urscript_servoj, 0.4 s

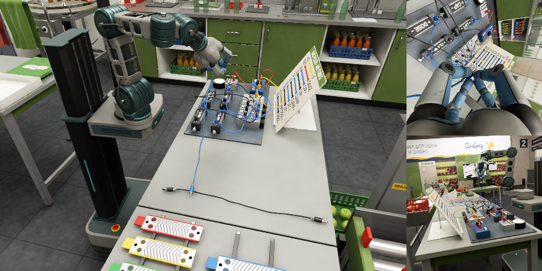R joints 56 -32 -17 116 -72 42 33, 466 -3 1158, 41 59 -70, 86 0 51, 11, tips 0 -20 156, 10 0 152, 0 10 152, -17 0 155. Torso joints 567. Base. Camera 572 -1043 1584, -14 80 -59, 99 17 -1
servoj([0.9847, -0.5536, -0.2954, 2.0190, -1.2519, 0.7341, 0.5745])
rq_move(237)
set_thumb([0.000, -0.020, 0.156])
set_index([0.010, 0.000, 0.152])
set_middle([0.000, 0.010, 0.152])
set_ring([-0.017, 0.000, 0.155])
set_torso([0.567])
set_base([0.000, 0.000, 0.0000])

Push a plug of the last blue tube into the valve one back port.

servoj([0.7031, -0.6747, -0.4517, 2.1448, -1.0686, 0.9548, 0.5841])
rq_move(254)
set_thumb([0.000, -0.010, 0.151])
set_index([0.005, 0.000, 0.149])
set_middle([0.000, 0.005, 0.149])
set_ring([-0.005, -0.001, 0.149])
set_base([0.000, 0.000, 0.0001])
